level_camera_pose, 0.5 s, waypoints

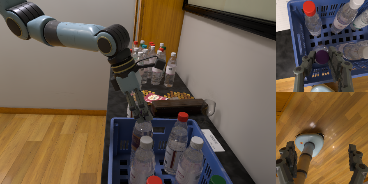R -496 283 2, 0 100 0, -64 0 -77, 104. L 50 320 498, 45 89 -5, -11 -1 -99, 29. Camera 1382, 4 44 89, 100 -9 0
R376571251500600500436500423104 L513580375545589495489499401029

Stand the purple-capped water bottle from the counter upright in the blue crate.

L512581374545589495489499401001
